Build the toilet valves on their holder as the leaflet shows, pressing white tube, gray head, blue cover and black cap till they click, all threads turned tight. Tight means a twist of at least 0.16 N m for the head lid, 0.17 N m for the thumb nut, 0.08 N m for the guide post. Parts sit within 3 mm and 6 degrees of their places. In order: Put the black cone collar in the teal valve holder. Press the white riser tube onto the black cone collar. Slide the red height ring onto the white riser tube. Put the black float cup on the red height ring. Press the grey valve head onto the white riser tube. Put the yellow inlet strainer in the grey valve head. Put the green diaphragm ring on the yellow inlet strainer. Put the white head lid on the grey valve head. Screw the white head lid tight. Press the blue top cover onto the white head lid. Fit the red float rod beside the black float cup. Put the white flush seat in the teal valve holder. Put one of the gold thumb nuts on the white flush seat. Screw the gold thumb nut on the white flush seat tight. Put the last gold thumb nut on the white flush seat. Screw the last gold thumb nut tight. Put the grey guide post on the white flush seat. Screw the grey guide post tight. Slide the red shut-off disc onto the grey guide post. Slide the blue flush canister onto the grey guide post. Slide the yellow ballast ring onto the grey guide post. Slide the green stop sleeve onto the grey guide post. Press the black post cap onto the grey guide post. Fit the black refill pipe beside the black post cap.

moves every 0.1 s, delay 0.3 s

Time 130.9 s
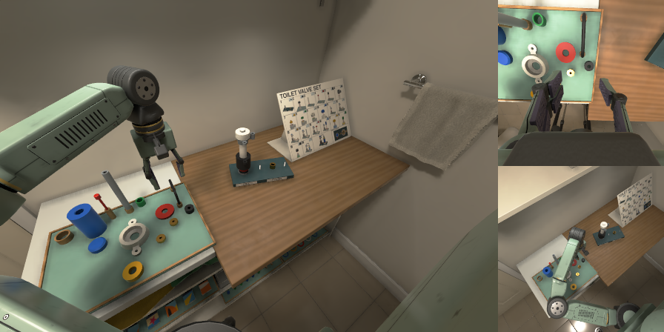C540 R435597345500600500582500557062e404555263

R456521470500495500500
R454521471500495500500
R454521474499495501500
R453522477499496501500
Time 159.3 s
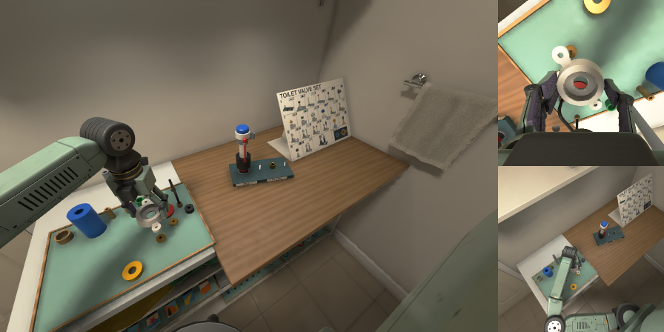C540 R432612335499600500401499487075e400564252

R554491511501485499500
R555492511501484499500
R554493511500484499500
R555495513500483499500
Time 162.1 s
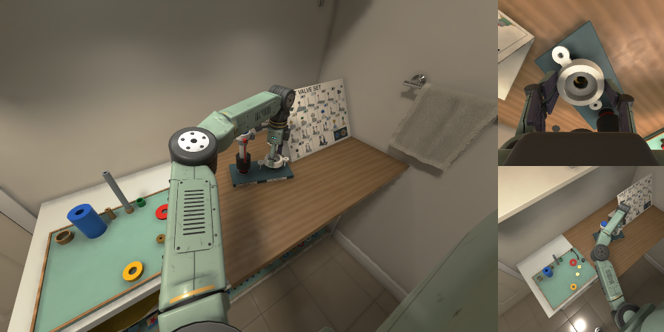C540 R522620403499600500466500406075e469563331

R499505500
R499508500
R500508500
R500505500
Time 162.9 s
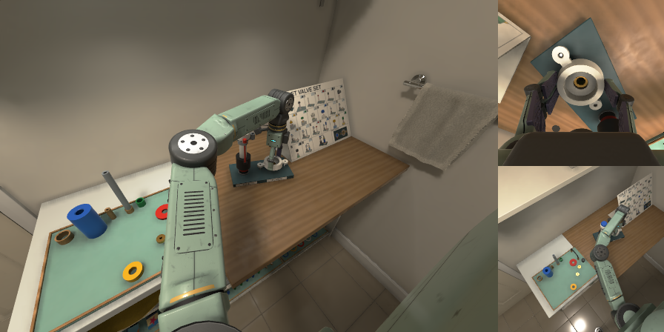C540 R522623403499600500466499406075e468565331

R500510500
R500513500
R500510500
R500505500
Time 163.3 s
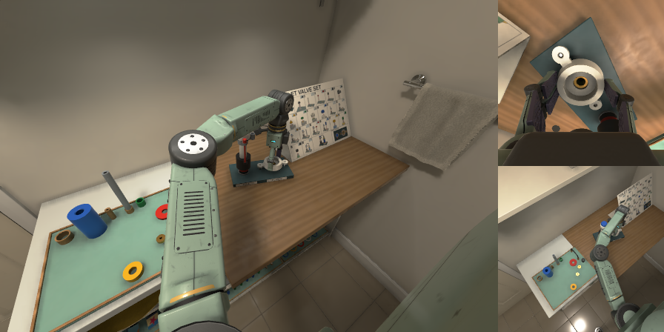C540 R522625403499600500466499406075e468565331

hold
hold
R500500500500500500513
hold
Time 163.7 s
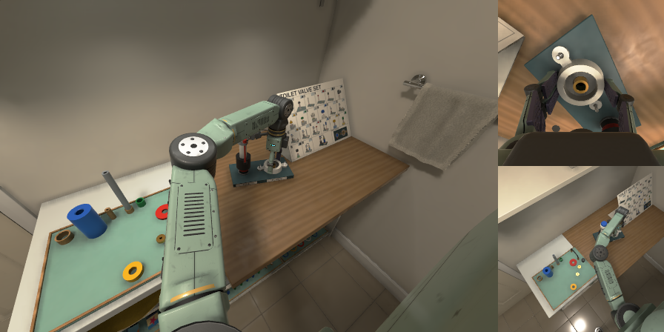C540 R522628403499600500466500406075e468567331

hold
hold
R500499500
R500491500
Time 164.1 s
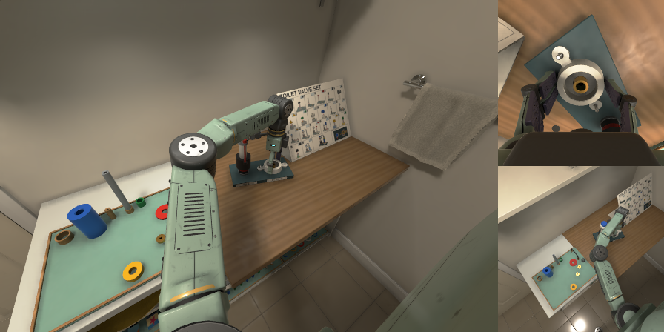C540 R522628403499600500466500406087e468567331

R500479500
R498465497
R496456492
R492458485500502499500
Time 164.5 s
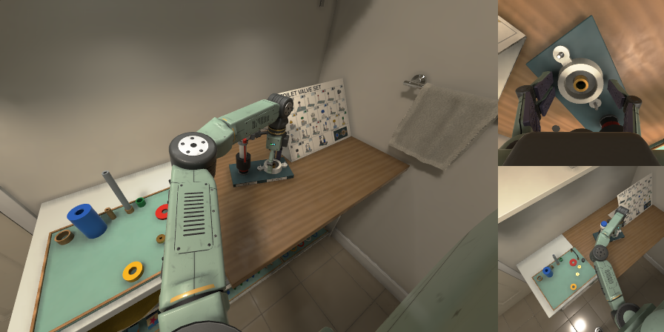C540 R522624403499600500466500406088e468565331

R490465479499504499500
R486475474499505499500
R483482469499506498500
R476488462498508497500
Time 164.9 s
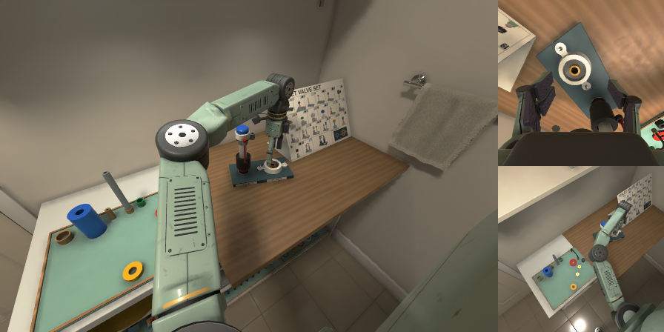C540 R519608397500600500463500407088e463556327

R472492456497510497500
R468496453497512497500e452501472
R467499454497514496500
R463502454496516496500
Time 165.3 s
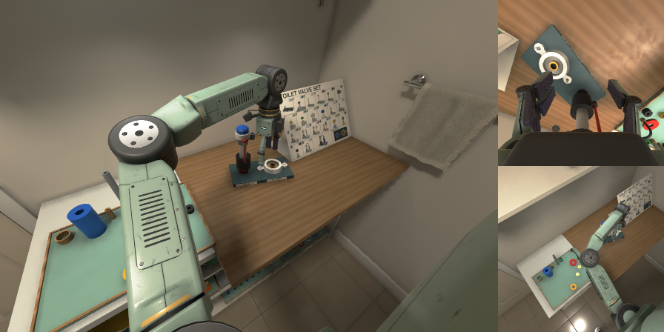C540 R510601382503600499453500412088e446552318

R462504456495516496500
R460508458495516496500
R459511460495516496500
R457513462495517496500e466524466
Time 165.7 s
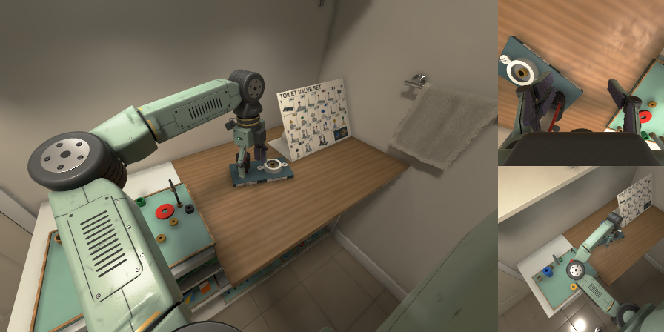C540 R495601363508600494436500423088e427554305

R457513464495517496500e471514463
R456513466494517497500e476504461
R454513467494516498500e480495458
R453513469495515498500e484494459
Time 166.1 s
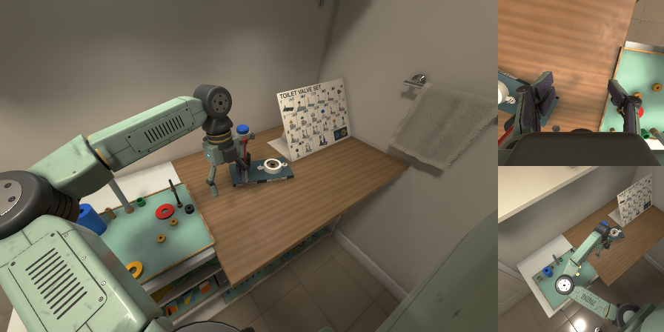C540 R478606348511598486420501441088e412561289

R451513471495514498500e485499460
R450513473495513498500e489496462
R450514476496512499500e491498465
R451514479497510499500e495494469
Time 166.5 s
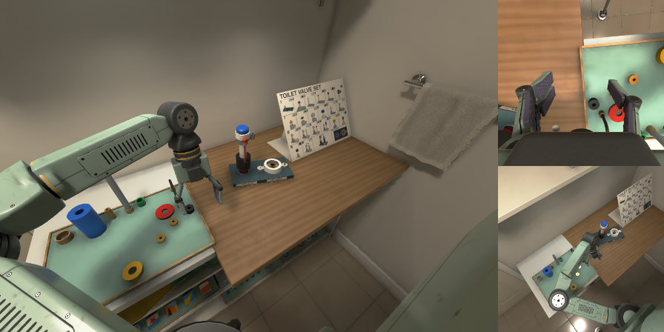C540 R458611334510597477408500460088e405560272

R455515481497508500500e497492472
R466516486498505500500e498497481
R478515492499503500500
R490510497
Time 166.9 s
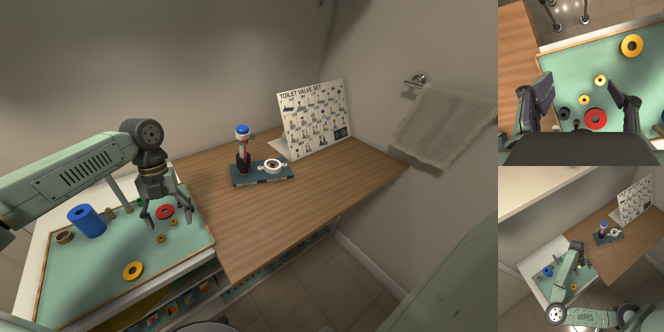C540 R438617325508595471404500474088e402558258

hold
hold
hold
R501508500500501501460
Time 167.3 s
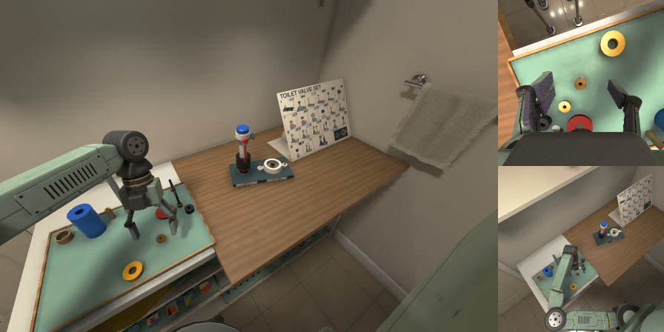C540 R432622323508595470403501476088e401559255

R501515500500501501460
R501519500500500500460
R501517501500500500460
R500511500
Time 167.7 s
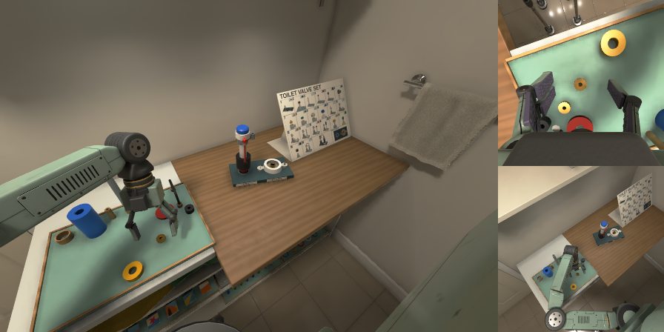C540 R432625323507595470403499477082e401560255

hold
R500500500
hold
hold
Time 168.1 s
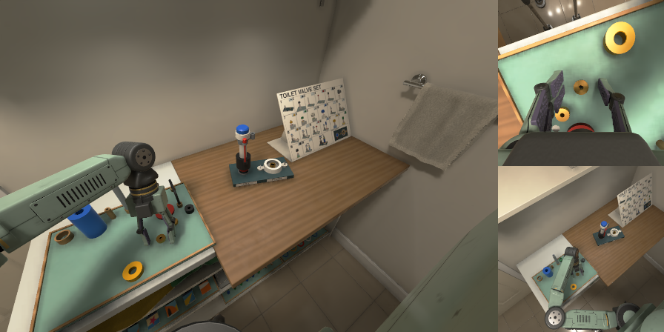C540 R432629323507595469403499477048e400563256

hold
R500500500500500500478
hold
hold
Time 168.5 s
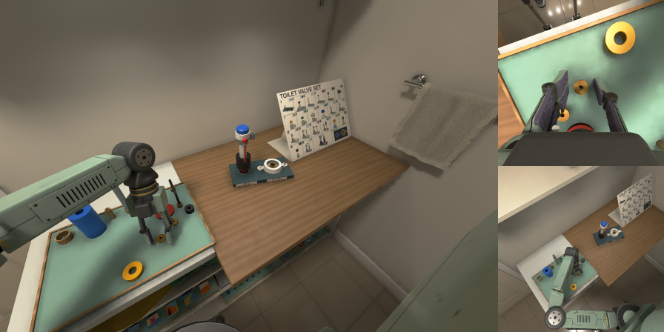C540 R433629323507595470403499477042e400563256

hold
hold
hold
hold
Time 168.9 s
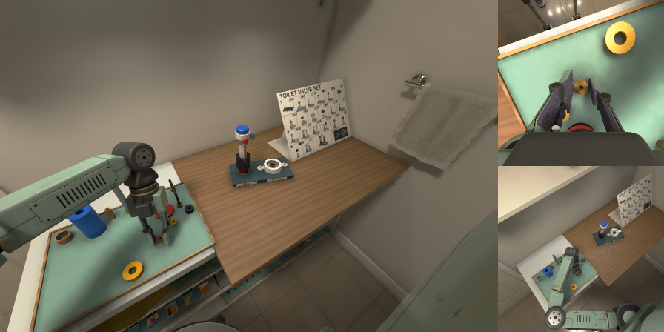C540 R433629323507595470403499477024e400563256

R500500500500500500496
R500495500
R500486500
R506478505501502500500
